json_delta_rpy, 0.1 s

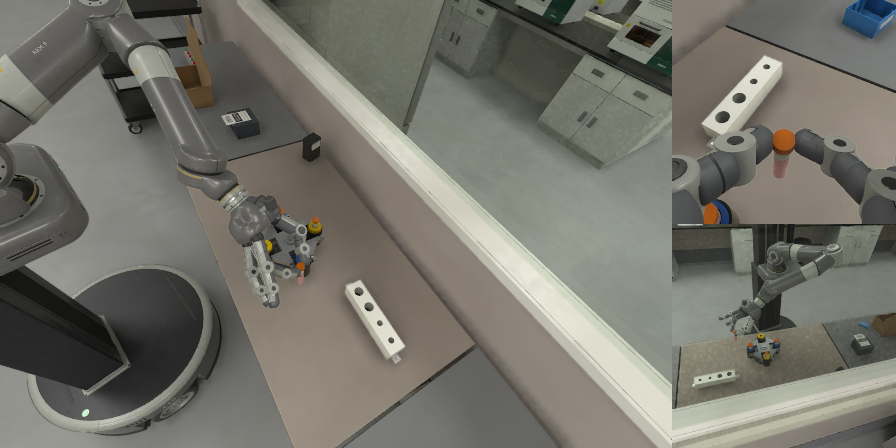R 438 -451 207, 20 -82 -54, -97 -24 0, 13, tips 0 -19 175, 30 103 173, 0 17 177, -30 94 176. Camera 226 -703 788, 48 38 -79, 72 -69 11

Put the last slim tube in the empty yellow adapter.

{"arm": {"position": {"x": -0.8, "y": 21.5, "z": 1.3}, "rotation": {"roll": -0.1, "pitch": -0.2, "yaw": -0.3}, "grip": 0.00}}
